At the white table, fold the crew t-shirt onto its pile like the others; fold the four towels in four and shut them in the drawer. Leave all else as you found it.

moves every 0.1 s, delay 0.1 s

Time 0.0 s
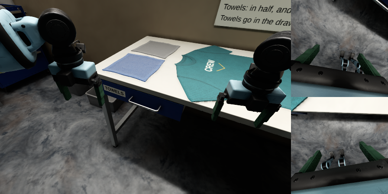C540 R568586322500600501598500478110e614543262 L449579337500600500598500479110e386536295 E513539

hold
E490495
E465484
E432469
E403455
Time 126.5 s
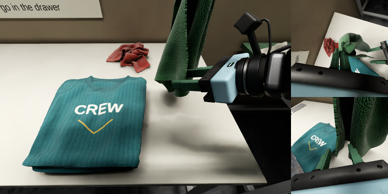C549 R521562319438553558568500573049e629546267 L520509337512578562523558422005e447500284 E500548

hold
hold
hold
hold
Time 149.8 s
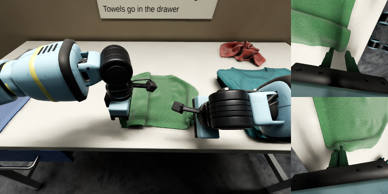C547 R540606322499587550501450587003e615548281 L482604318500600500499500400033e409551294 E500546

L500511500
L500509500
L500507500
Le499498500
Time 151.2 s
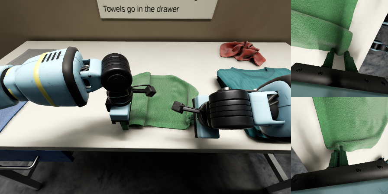C547 R540606322499587550501450587003e615548281 L482608319501600501499501400028e408552294 E500546

hold
hold
L499504498
L499504498499500501495
hold
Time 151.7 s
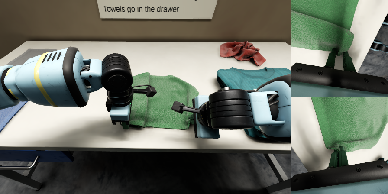C547 R540606322499587550501450587003e615548281 L482608319501600501499501400017e408552294 E500546

L499505498
hold
L499504498499500500493
hold
L500505498
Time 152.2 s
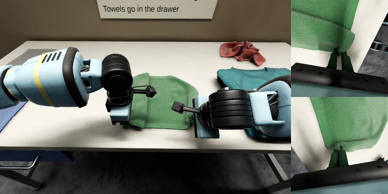C547 R540606322499587550501450587003e615548281 L482608318501600501499501400012e408552294 E500546

L500505499499500501500
L500504499499500501494
L500504498499500501494
L499504498499500500503
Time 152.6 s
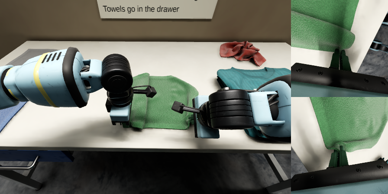C547 R540606322499587550501450587003e615548281 L482608318500600501499501400005e408552294 E500546

hold
L499504498499500501495
L500504498499500501500
hold
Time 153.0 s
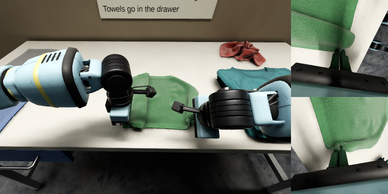C547 R540606322499587550501450587003e615548281 L482608318500600501499501400004e408553294 E500546

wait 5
L499504499
L497502499500501500500
L494499499501500500500
L491495500503500501500
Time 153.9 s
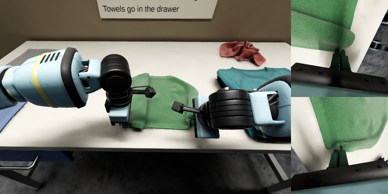C547 R540606322499587550501450587003e615548281 L481608318501600501499501400004e408552294 E500546

L490491501504500501500
L490488502505500500500
L489488502505500500500
L489488502505500500500
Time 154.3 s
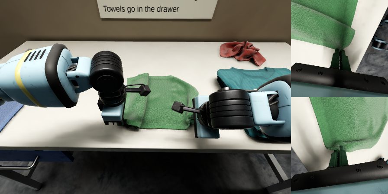C547 R540606322499587550501450587003e615548281 L477604318500600508499508400004e404550292 E500546

L489488502505500500500
L489489502505500500500
L491491501504500500500
L493492501503500500500
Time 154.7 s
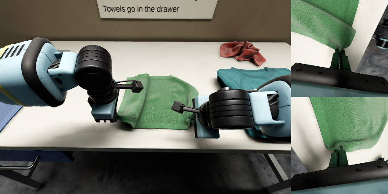C547 R540606322499587550501450587003e615548281 L472600319500599515499515401004e399548290 E500546

L495494501503500500500
L497497501
hold
hold
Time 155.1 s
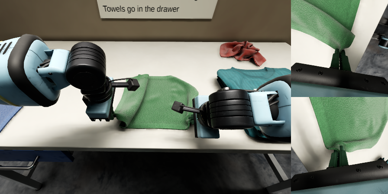C547 R540606322499587550501450587003e615548281 L470598319500598518499518402004e396547289 E500546

hold
R500494502 L498495503501500500500
R500487505 L496489506503500500500
R500481507 L494485508504500500500
R501478508 L494483509504500500500
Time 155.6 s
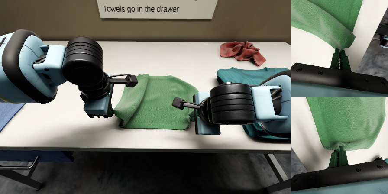C547 R540603323499587550501450587003e615546281 L469595321500598520499520402004e396545288 E500546

R501475508 L493480512504500500500e494487496
R500472509 L492478513505500500500
R500471510e498483500 L491476514506500500500
R500470511 L492475514506500500500
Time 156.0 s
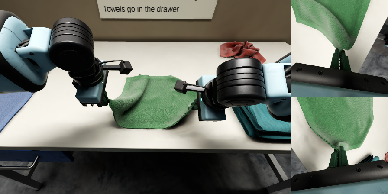C547 R540591327499587550501450587003e615541281 L466586326500597526499526403004e393541287 E500546

R500469512 L493475515506500500500
R500470512 L494476515506500500500
R500472513 L494476516506500500500
R500472514 L495476517506500500500
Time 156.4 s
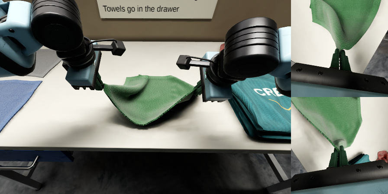C547 R540578332499587550501450587003e614535281 L463575332500594534499534406004e392536285 E500546

R500473515501500500500e494486501 L496477518506500500500
R500473517e494486501 L497477519505500500500
R500473519502500500500e493488502 L497475521506500500500
R500473522502500500500 L498474523507500500500
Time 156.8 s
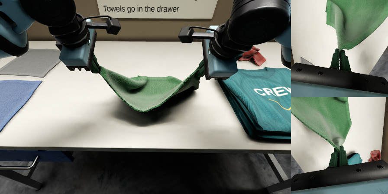C547 R540566339499586551501449586003e611529281 L461564340500591541499541409004e393533285 E500546

R500472525503500500500 L498474525507500500500
R500471527503500500500 L498473527507500499500
R501471528504500500500 L499472529507500499500e510487502
R500471529505500500500 L499472530507500500500
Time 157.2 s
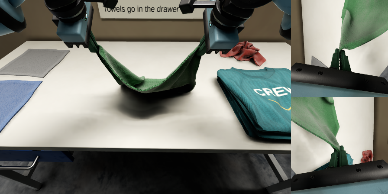C547 R540554350499584554501446584003e607525283 L460553351501587550499550413004e396529286 E500546

R501472530505500500500 L498472529507500500500
R500472530505500500500 L499473529507500500500
R500473529505500500500e484488504 L498474529507500500500
R500474528505500500500 L499476527506500500500
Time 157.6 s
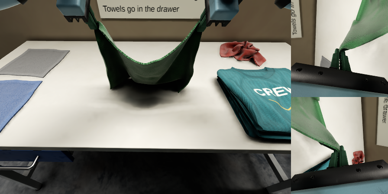C547 R541542362499580559501441580003e600521286 L459541364501582557499557418004e401524287 E500546

R500477526505500500500 L499477525506500500500
R500479524504500500500 L499479523506500500500
R500481521504501500500 L499482521505500500500
R500483519504501500500 L499484518505500500500
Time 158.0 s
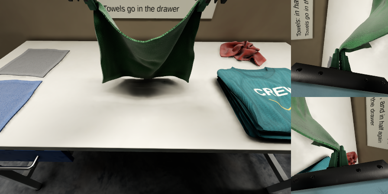C547 R541532373499577564501436577003e593517288 L459531374501577563499563423004e408520289 E500546

R500487515503500500500 L500486514504500500500
R500490511 L500489511503500500500
R500494506502500500500 L500494506
hold
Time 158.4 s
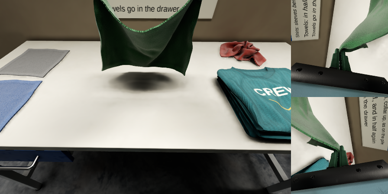C547 R541526379499575566501434575003e587516289 L458526380501574567499567426004e413518290 E500546

hold
hold
R501500500
hold
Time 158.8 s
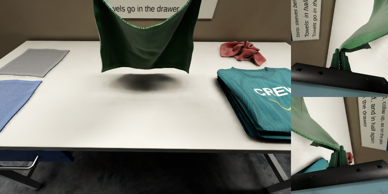C547 R541526379499574567501433574003e587516289 L458526380501574567499567426004e413518290 E500546

hold
hold
hold
hold
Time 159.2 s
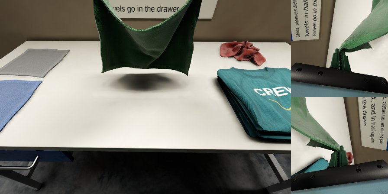C547 R541526379499574567502433574003e587516289 L458526380501574567499567426004e413518290 E500546

hold
hold
hold
hold
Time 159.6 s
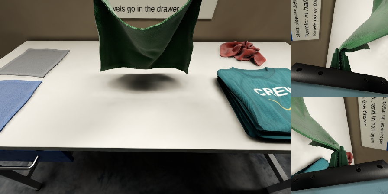C547 R541526379499574567502433574003e587516289 L458526380501574567499567426004e413518290 E500546

hold
hold
hold
hold
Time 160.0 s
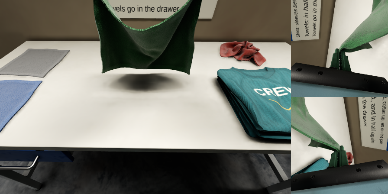C547 R541526379499574567502433574003e587516289 L458526380501574567499567426004e413518290 E500546

hold
hold
hold
hold
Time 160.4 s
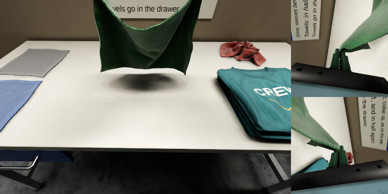C547 R541526379499574567502433574003e587516289 L458526380501574567499567426004e413518290 E500546

hold
hold
hold
hold
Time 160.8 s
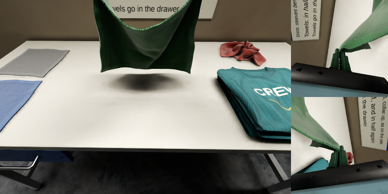C547 R541526379499574567502433574003e587516289 L458526380501574567499567426004e413518290 E500546

hold
hold
hold
hold
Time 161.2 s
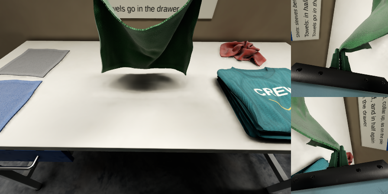C547 R541526379499574567502433574003e587516289 L458526380501574567499567426004e413518290 E500546

hold
hold
R500501502 L497501502
R500503504 L494503504
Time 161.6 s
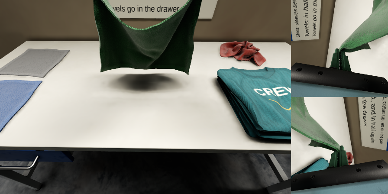C547 R541526380499574567502433574003e587516289 L458526380501574567499567426004e413518290 E500546

R500504505501500500500 L490504506501500500500e494500498
R501505506 L489505506
R502506507502500500500 L488505506502500500500
R501506507 L487506508
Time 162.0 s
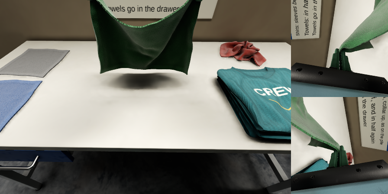C547 R541528382499574568502432574003e587517290 L454528383501574568499568426004e411519290 E500546

R501506507 L486506508
R501505507501500500500 L487506508501500500500
R501505507 L488506507502500500500
R501505506502500500500 L489505506
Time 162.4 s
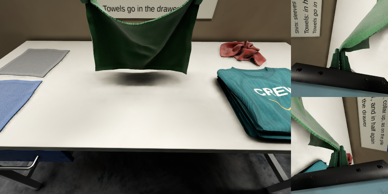C547 R542531385499573569502431573003e586518291 L448531386500573569499569427004e409521290 E500546

R501504505 L491503505
R501503503 L493502504
R500501502
hold
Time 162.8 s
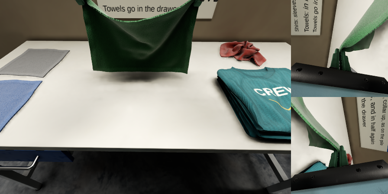C547 R542532387499572570502430572003e586520291 L445532388501572569499569428004e407523290 E500546

hold
hold
hold
L500500500
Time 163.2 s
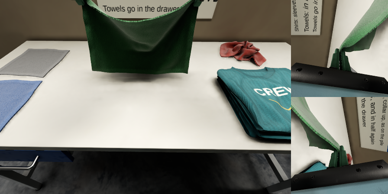C547 R542532387499572570502430572003e586520291 L445532388500572569499569428004e407523290 E500546

hold
hold
R501501493499500500500 L499501494500500500500
R502501486498500500500e511496495 L498502487498500500500
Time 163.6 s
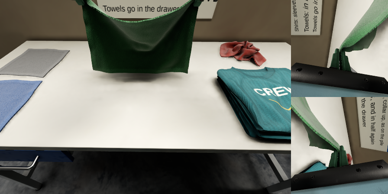C547 R542532387499572569501431572003e586520291 L445532388500572569499569428004e407523290 E500546

R502501480497500500500e514495493 L496502480497500500500
R502502477496500500500e514496493 L496501476496500500500
R503503474495500500500 L495502473495500500500
R503502471494500500500 L495502471494500500500
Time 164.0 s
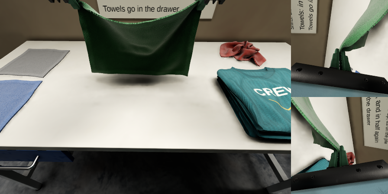C547 R543533378499575566502434575003e591518289 L443533379500575566499566425004e401523287 E500546

R503502469494500500500 L495503470494500500500
R503503469494500500500 L495503470495500500500e483497489
R503504471494500500500 L495503471495500500500
R502504473495500500500 L495504472494500500500
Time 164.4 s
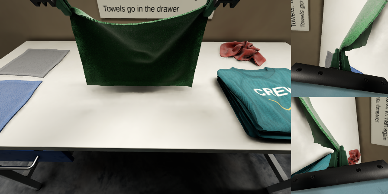C547 R544535365499580559502441580003e598518285 L441535366500580560499560420004e394523283 E500546

R502504476495500500500 L496505476495500500500
R502504480496500500500 L497504480496500500500
R502505486497500500500 L498505485497500500500
R501505491 L498505491498500500500
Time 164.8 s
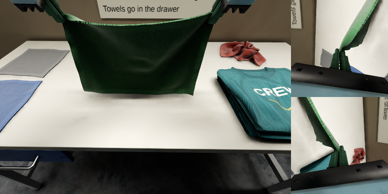C547 R545537355499584555502445584003e603518283 L440536356500584555499555416004e388523279 E500546

R500506497e503500498 L499506498
R500507502e501499499 L500507502
R500507506 L500508506
R500508509501500500500 L500509509501500500500
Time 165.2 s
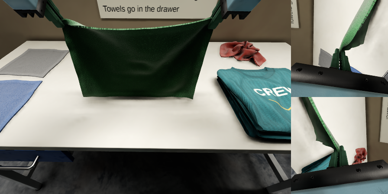C547 R545539354499584554502446584003e604518282 L439539355500584554499554416004e387524279 E500546

R500510511 L500510512502500500500
R500511513502500500500 L500510513502500500500
R500511514503500500500 L501510513502500500500
R500511514 L501510514502500500500
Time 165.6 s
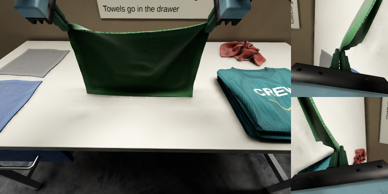C547 R545544359499583556502444583003e603521284 L439544360500583556499556417004e388527280 E500546

R501510515502500500500 L500510515503500500500
R500510517503500500500 L500510517503500500500
R500511520504500500500 L500510520503500500500e505503504
R500511522504500500500 L501511522504501499500
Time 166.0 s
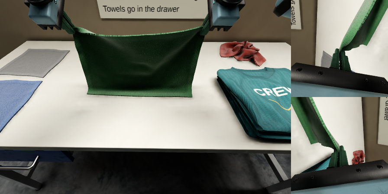C547 R545548366499581559502441581003e602524286 L439548367500581559499559419004e389530282 E500546

R501510524504500500500 L501511524504500500500
R500511525504500500500 L500511525504500500500
R500512525504500500500e491505506 L501511525505500500500
R500512525505500500500 L500512525505500500500
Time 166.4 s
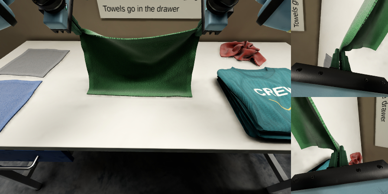C547 R545553377499577563502437577003e599527288 L439553378501577563499563423004e393532285 E500546

R500511524505500500500 L501512524505500500500
R501513523504500500500 L501512523504500500500
R500514522504500500500 L500514523504500500500
R500516522504500500500 L500515522505500500500
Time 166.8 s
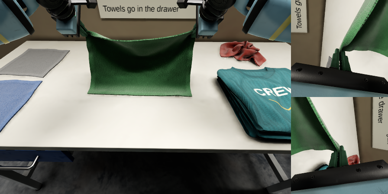C547 R546558387499573568501432573003e594531291 L440558388500574568499568426004e397536288 E500546

R500517522504500500500 L500517522505500500500
R500518522505500500500 L501518522504500499500
R501519522505500500500 L501519522504500500500
R500519521504500500500 L501518521505500500500e512508506
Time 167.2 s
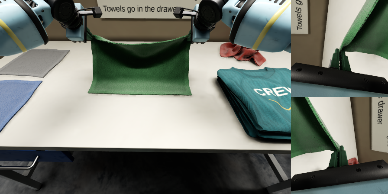C547 R546566397499569572501428569003e590536294 L440566398501569572500572431004e402540291 E500546

R500517519504500500500 L500516519505500500500
R500515516504500500500 L500515517
R501512513503500500500 L500513514503500500500
R500509510502500500500 L501509510
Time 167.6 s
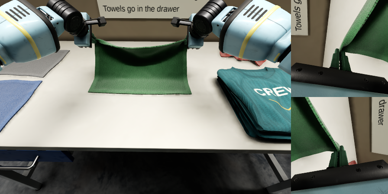C547 R546573405499565576501424565003e584541296 L440573406501566575499575434004e408544294 E500546

R500504505
L500501501
L499499500501500500500
R500500500
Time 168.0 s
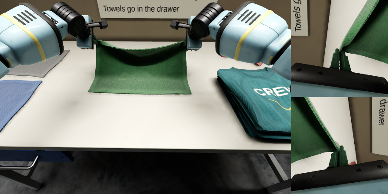C547 R546575407499565576501424565003e582543297 L440575408501565576499576435004e410546295 E500546

hold
hold
R500500500501500500500 L500500500
hold
hold
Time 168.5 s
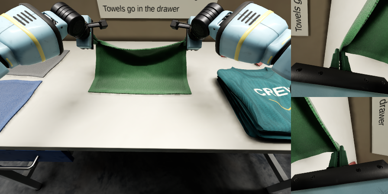C547 R546575407499564577501423564003e582543297 L440575408501564577499577436004e410546295 E500546

hold
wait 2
R500501496 L500502496
R500503491499500500500e510496496 L499504491500500500500
R501505486 L498505487499500500500
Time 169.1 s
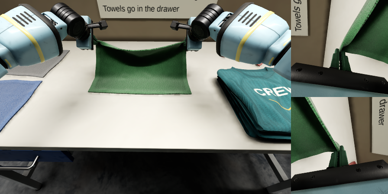C547 R546576406499564577501423564003e583543297 L440576407501564577499577436004e409546294 E500546

R501506483 L497506485
R501508481499500500500 L498508483499500500500
R501508481498500500500 L498508482
R500509480 L498509482499500500500
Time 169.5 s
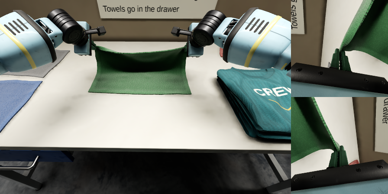C547 R546579398499565576501424565003e590543295 L439579400500565576499576435004e402547292 E500546

R500509480499500500500 L497510482498500500500
R500510479498500500500 L498511481
R501512479 L499511480498501500500
R500514479498500500500 L499513479
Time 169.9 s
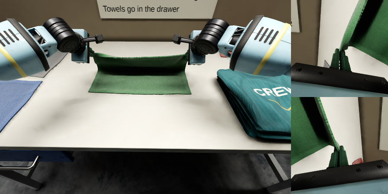C547 R546583389499567574501426567003e597544292 L438583392500567574499574433004e395549288 E500546

R500515478e514501493 L499514479498500500500e486502491
R500515477498500500500 L500516478e487502492
R500514478498500500500 L500515479498500499500
R500515480498500500500 L499515481498500500500
